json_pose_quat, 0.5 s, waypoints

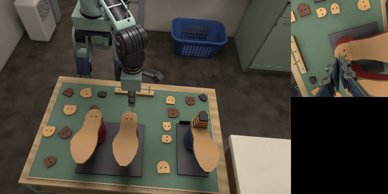R 605 256 273, -1 0 -100, 100 2 -1, 3. Base. Camera 1050 302 932, -58 0 -82, -6 100 5
{"arm": {"position": [0.605, 0.256, 0.273], "rotation": [0.002, -0.699, -0.715, 0.003], "gripper": 0.003}, "base": [0.000, 0.000, 0.000]}

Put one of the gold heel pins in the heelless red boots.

{"arm": {"position": [0.611, 0.259, 0.267], "rotation": [-0.001, -0.699, -0.715, 0.000], "gripper": 0.000}}
